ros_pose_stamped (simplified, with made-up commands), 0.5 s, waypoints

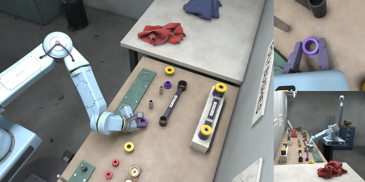R 432 -465 26, 57 -59 -57, -72 -69 -1, 35. Camera 58 -659 843, 51 30 -80, 46 -89 -4
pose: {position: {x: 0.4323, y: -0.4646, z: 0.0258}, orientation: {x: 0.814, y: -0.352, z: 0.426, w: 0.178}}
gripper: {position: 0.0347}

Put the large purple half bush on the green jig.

pose: {position: {x: 0.4322, y: -0.4646, z: 0.0305}, orientation: {x: 0.814, y: -0.351, z: 0.427, w: 0.178}}
gripper: {position: 0.0007}
